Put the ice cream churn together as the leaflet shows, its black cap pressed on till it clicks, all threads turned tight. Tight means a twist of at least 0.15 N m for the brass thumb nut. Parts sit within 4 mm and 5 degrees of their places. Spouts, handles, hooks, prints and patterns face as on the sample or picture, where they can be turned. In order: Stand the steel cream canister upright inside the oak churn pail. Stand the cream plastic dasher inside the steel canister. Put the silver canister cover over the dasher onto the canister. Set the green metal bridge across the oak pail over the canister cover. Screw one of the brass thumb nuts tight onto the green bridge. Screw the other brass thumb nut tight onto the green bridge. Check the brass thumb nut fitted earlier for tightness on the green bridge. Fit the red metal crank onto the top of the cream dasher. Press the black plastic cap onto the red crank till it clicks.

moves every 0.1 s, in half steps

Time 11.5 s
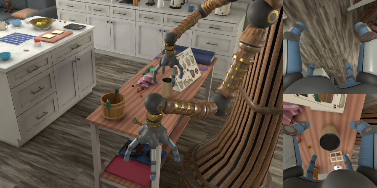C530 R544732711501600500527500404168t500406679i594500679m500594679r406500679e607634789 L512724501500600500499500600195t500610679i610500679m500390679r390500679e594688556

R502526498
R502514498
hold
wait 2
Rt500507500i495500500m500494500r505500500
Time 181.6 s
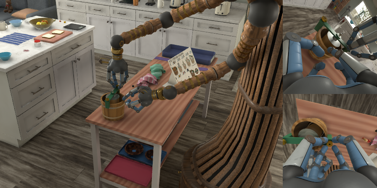C530 R463722666500600500587500549023t500479679i522500679m500522679r479500679e539638736 L475732640408531523470405508015t500500679i534500632m500466632r466500632e634668642

R500498498500532500500t500506497i491500496m500491496r509500496 Lt500496498
R500498498500560500500t500509495i486500492m500486492r514500492
R502498498500586500500t500511495i484500492m500484492r516500492
R502498498500598500500
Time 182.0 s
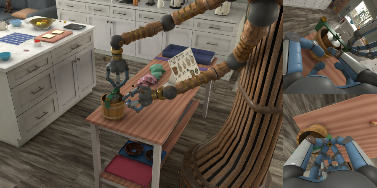C530 R463722666500600500600500500015t500482677i517499677m501517676r483500677e541642734 L475732640408531523470405508015t500500679i534500632m500466632r466500632e634668642

R502498498502600500500m499488494
R502498498502600500500i487501493e511526481
R502498498502602500500
R502498498500604500500
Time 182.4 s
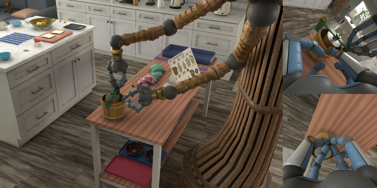C530 R463722666501600500571499430014t500482677i517499677m501517677r483500677e544649730 L475732640408531523470405508015t500500679i534500632m500466632r466500632e634668642

R502498498500604500500
R502498498502602500500
R502498498502602500500e512524476
R500498498502604500500
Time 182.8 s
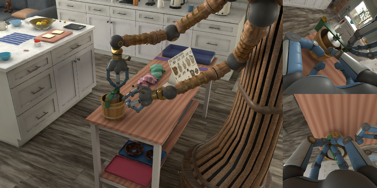C530 R463722666501600500500500400014t500482677i517500677m501517677r483500677e548656725 L475732640408531523470405508015t500500679i534500632m500466632r466500632e634668642

R502498498502604500500 Lt500497498
R503498496502604502500
R503496496500604502500i487502493m498488493r512498494
R502496498500604500500e510518473
